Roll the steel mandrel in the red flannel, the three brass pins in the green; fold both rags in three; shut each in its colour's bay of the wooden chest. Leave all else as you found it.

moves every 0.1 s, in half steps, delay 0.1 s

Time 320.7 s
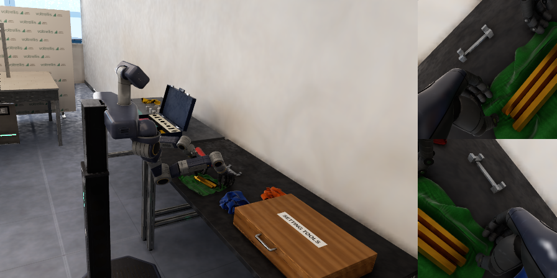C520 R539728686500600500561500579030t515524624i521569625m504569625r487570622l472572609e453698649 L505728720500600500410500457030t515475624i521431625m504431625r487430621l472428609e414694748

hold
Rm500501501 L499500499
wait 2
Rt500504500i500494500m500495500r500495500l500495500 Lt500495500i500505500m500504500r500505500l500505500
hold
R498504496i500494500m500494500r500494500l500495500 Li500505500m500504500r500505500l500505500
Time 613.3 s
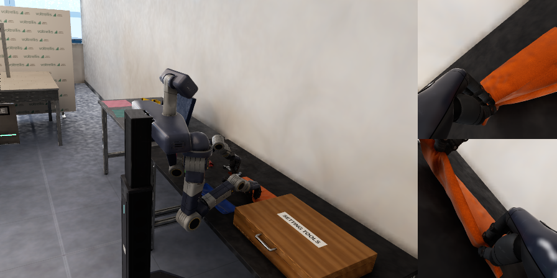C520 R577726656530593523556464575000t515537626i521551626m504550627r487548622l473549609e493715577 L554710695505600504416506446000t517460625i519448626m504454625r487453622l473451609e470709695

Rt501515495i499491497m500496497
Rt502523491i498486495m501494496
Rt503524490i498485494m501493496
hold
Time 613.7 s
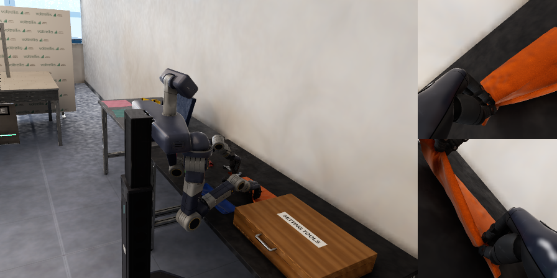C520 R577726656530593523556464575000t514538625i521551626m505550626r487548622l473549609e493715577 L554710695505600504416506446000t517460625i519448626m504454625r487453622l473451609e470709695

R497502497r500499500
R496502496
hold
R497502497
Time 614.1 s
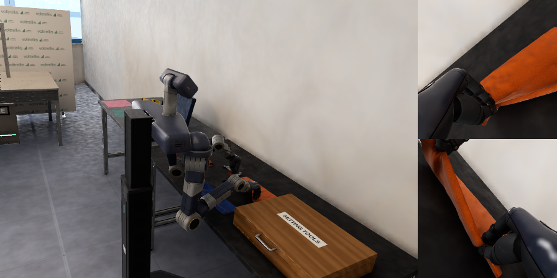C520 R577726656530593523556464575000t515538625i522551626m505550626r487547622l473549609e493715576 L554710695505600504416506446000t517460625i519448626m504454625r487453622l473451609e470709695

R497502497
R496502496
hold
R497502497
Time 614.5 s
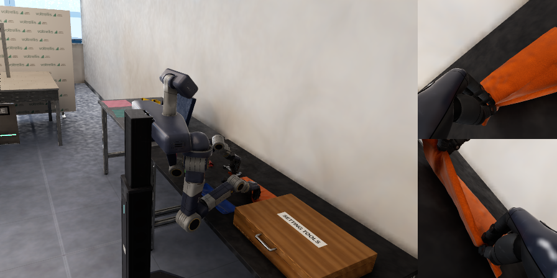C520 R576727655530593523556464575000t515538625i522551626m505550626r487547622l473549609e493715576 L554710695505600504416506446000t517460625i519448626m504454625r487453622l473451609e470709695

R497502497
R497502497
hold
hold
hold
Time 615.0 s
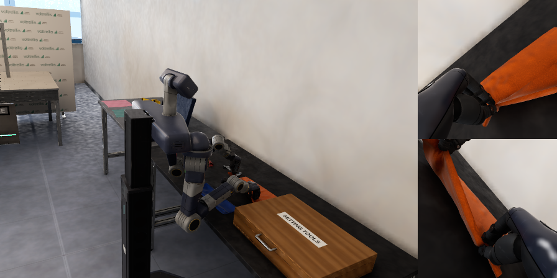C520 R576727655530593523556464575000t515538625i522551626m505550626r487547622l473549609e493715575 L554710695505600504416506446000t517460625i519448626m504454625r487453622l473451609e470709695

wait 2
R500492500497500503500 L499500501500504500500
R501482501495500506500 L500502503500508500500
R504472504491500508500 L502506507499512501500
R507468507488500511500 L505508510497514503500
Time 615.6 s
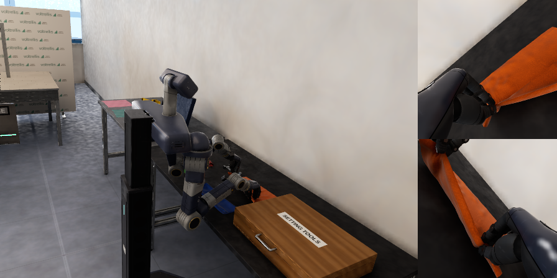C520 R577724655526595519557469576000t515538625i522551626m505550626r487547622l473549609e494715582 L555711696504600503413505451000t517460625i519448626m504454625r487453622l473451609e469709695

R512468508488500513500 L506508511497514503500
R515474510487500515500 L508508509497514503500
R521476513488500516500 L509510511496510504500
R526478515490500515500 L512510511495508506500
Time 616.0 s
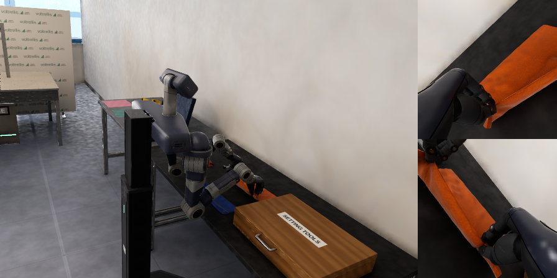C520 R580718658515598510560483578000t515538625i522551626m505550626r487547622l473549609e499711601 L557713699501600500409501460000t517460625i519448626m504454625r487453622l473451609e469708697

R528484517490500515500e536462577 L516508512498508506500
R528488520490500515500 L518506513498506506500
R528492520491500516500 L519504514495504506500
R529498518491500516500 L522504514495502506500
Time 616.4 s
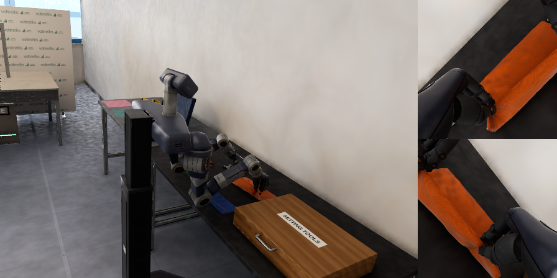C520 R586716662503600502561497579000t515538625i522551626m505550626r487547622l473549609e507703616 L561715702496600497407495464000t517459624i519447626m504454625r487453622l473451609e473706701

R529500518488500516500 L525502517496500507500
R529500518490500515500 L526502515496500507500
R529500518490500515500 L526504515493500507500
R528502517490502515500 L528506517492500509500
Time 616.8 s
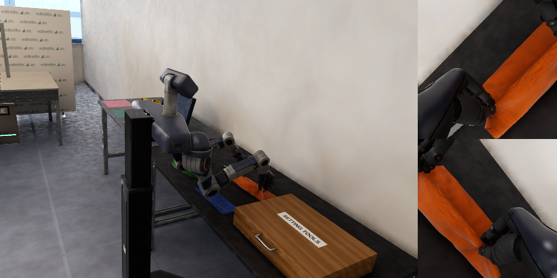C520 R592717666490599493560511579000t515538625i522551626m505550626r487547622l473549609e518694624 L566716706490599493407488465000t517459624i519447626m504454625r487453622l473451609e479701704

R528504517491502513500 L528506517492500512500e535468523
R528508517492500512500 L527508518494500513500
R528510517494500513500 L528508517492500515500
R528512517491500513500 L526510515491500513500
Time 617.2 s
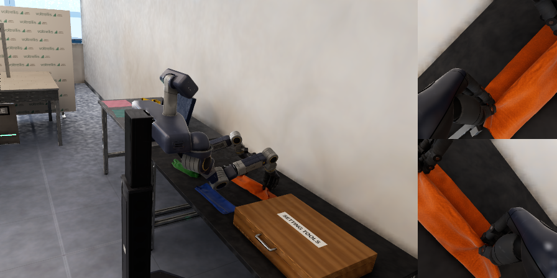C520 R598719670479597487559523577000t515538625i522551626m505550626r487547622l473549609e527685627 L573718710480597487409476466000t517459624i519447626m504454625r487453622l473451609e488694709

R526512515491500513500 L526512515491498513500
R525514514491500513500 L525514517491498513500
R525516514491500513500 L524516516491500513500
R522518514492500512500 L522518514492500512500
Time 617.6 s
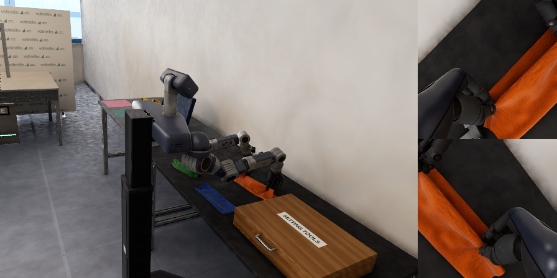C520 R604722674469593479555536575000t515538625i522551626m505550626r487547622l473549609e540673627 L578722713469593479412464468000t517459624i519447626m504454625r487453622l473451609e496686710

R516514512495500509500 L518514510495500509500
R510510506496500507500 L512510505496500507500
R503504500
L500500500
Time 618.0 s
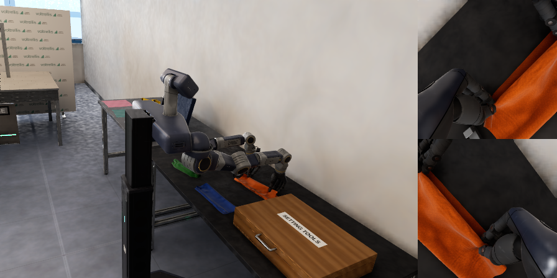C520 R607724675463590476553542574000t515538625i522551626m505550626r487547622l473549609e550662624 L581724715464590476415457469000t517459624i519447626m504454625r487453622l473451609e501682709

hold
L497498500500500500500
hold
hold
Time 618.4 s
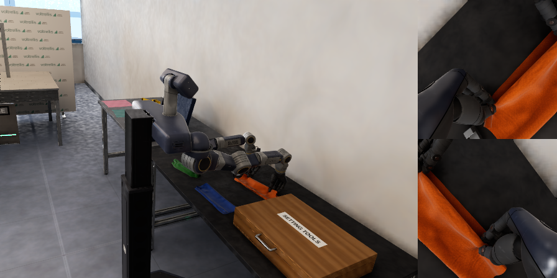C520 R607725676464590476553541574000t515538625i522551626m505550626r487547622l473549609e550662624 L581724715464590476415458469000t517459624i519447626m504454625r487453622l473451609e501681709

hold
L497498497
R494498495
hold
hold
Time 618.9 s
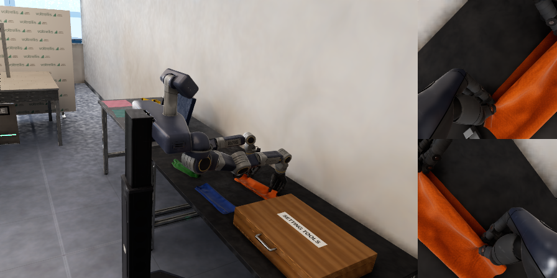C520 R607725675464590476553541574000t515538625i522551626m505550626r487547622l473549609e549663624 L581724715464590476415458469000t517459624i519447626m504454625r487453622l473451609e501682709

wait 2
Rt502521492i498488495m500495497r500502500l499502501 Lt500483493i500513495m501503498r500498500l499499500
Rt501508496i499502500m499505499r500507500l498509501 Lt499496497i502500499m500493499r500490501l500494500
Rt501493499i500512500m499514500r499517500l499515501 Lt499511500i502490500m500482500r500485500l498483501
Rt501487500i500516500m500518501r500517500l500516500 Lt498516500i501490498m500480500r500485500l500481500
Rt501483501i500516500m500513500r501512500 Lt498518501i500486499r501491499l500489500
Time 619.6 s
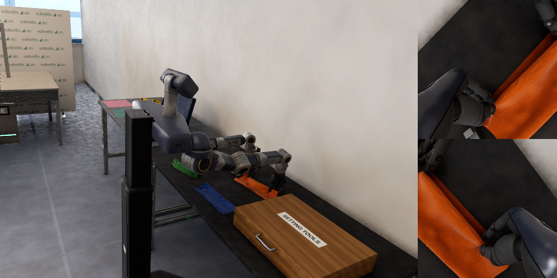C520 R607725675464590476553541574005t515538623i521557626m504558625r487557622l471560610e549663624 L581724715464590476415458469004t516462623i521443626m504443625r487442622l471440610e501682709

Rt500490501i500509500m500507500r501508500l501507499 Lt499510500m500492500r500492500l501493499
Rt500497500l501505500 Lt500503500i500495500m500497500
Li500499500r500496500
Rl500502500 Ll500498500
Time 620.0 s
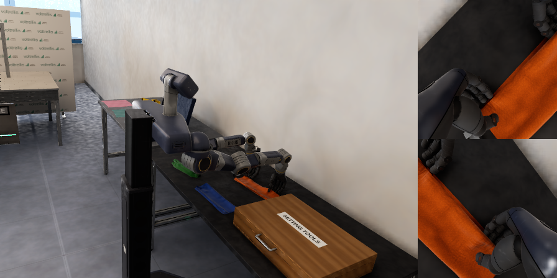C520 R607725675464590476553541574029t515524625i521569626m504568625r488567622l472569609e549663624 L581724715464590476415458469029t515475624i521431625m504432625r487433622l472431609e501682709

hold
hold
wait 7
R497490497503500497500 L500492500503500497500
R499482499505500494500 L503484500504500493500
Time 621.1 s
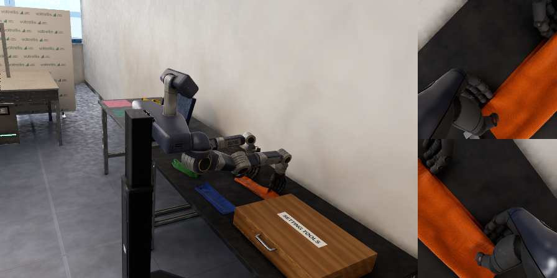C520 R607724675464590477554540574029t515525625i521569626m504568625r488568622l472571609e548664625 L581724716465591477414459469028t515475624i521431625m504432625r488431622l472429609e501682709

R499474499508500488500 L500476500508500488500
R499468499509502484500 L499470499510500485500
R494466498510502485500 L496466496510500485500
R493466493510500485500 L494466495510500485500
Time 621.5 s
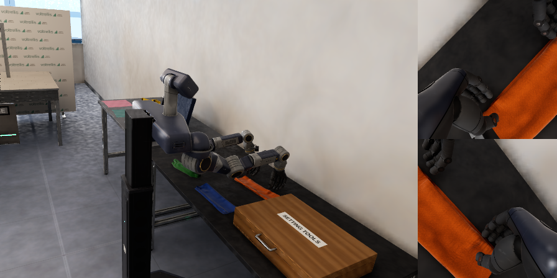C520 R608718676474595483558529576029t515525625i521569626m504568625r488568622l472571609e540672628 L582718716474595483411470466028t515475624i521431625m504432625r488431622l472429609e497685710

R491466492509500484500e467524510 L493466493510500485500
R488466492509500484500e467522510 L488466492510500485500
R485466490510500485500 L485464490509502484500
R484466488509498487500 L484466488509500484500
